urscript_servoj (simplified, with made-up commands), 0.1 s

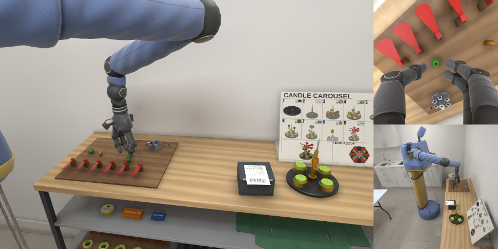R joints 85 18 -112 99 -68 -9 103, 680 9 70, 1 0 -100, 38 93 0, 40, tips 0 -32 177, 15 31 178, -15 30 178. Torso joints 908. Base. Camera -93 -703 638, 80 43 -41, 45 -89 -5
servoj([1.4760, 0.3163, -1.9545, 1.7347, -1.1788, -0.1651, 1.7914])
rq_move(188)
set_thumb([0.000, -0.032, 0.177])
set_index([0.015, 0.031, 0.178])
set_middle([-0.015, 0.030, 0.178])
set_torso([0.908])
set_base([0.000, 0.000, 0.0000])

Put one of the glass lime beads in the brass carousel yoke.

servoj([1.4521, 0.3128, -1.9624, 1.7129, -1.1633, -0.1813, 1.7731])
set_middle([-0.015, 0.031, 0.178])
set_base([0.000, 0.000, -0.0006])
